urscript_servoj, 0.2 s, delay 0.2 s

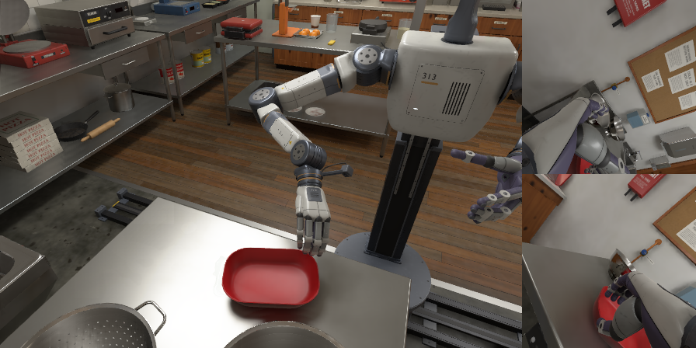R joints 49 58 -59 111 34 -39 32, 613 -214 71, 41 6 -91, 79 46 39, 40, tips 15 20 124, 21 74 125, 4 74 125, -12 75 122, -27 77 109. L joints 31 18 -21 126 24 -56 115, 573 34 319, 37 -92 11, -92 -35 20, 96, tips 15 12 123, 21 -106 124, 4 -106 125, -13 -107 122, -28 -104 102. Torso joints 728. Camera 1129 -113 668, -73 -33 -60, -41 91 -2
servoj([0.8498, 1.0198, -1.0378, 1.9313, 0.5897, -0.6754, 0.5514]) # right
rq_move(150) # right
set_thumb([0.015, 0.020, 0.124]) # right
set_index([0.021, 0.074, 0.125]) # right
set_middle([0.004, 0.074, 0.125]) # right
set_ring([-0.012, 0.075, 0.122]) # right
set_little([-0.027, 0.077, 0.109]) # right
servoj([0.5486, 0.3059, -0.3745, 2.1935, 0.4246, -0.9835, 2.0147]) # left
rq_move(0) # left
set_thumb([0.015, 0.012, 0.123]) # left
set_index([0.021, -0.106, 0.124]) # left
set_middle([0.004, -0.106, 0.125]) # left
set_ring([-0.013, -0.107, 0.122]) # left
set_little([-0.028, -0.104, 0.102]) # left
set_torso([0.728])

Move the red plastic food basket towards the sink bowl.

servoj([0.8719, 1.1119, -1.0422, 1.9209, 0.7086, -0.6048, 0.4748]) # right
set_middle([0.004, 0.074, 0.124]) # right
set_ring([-0.012, 0.074, 0.122]) # right
servoj([0.5487, 0.3054, -0.3750, 2.1939, 0.4237, -0.9841, 2.0150]) # left
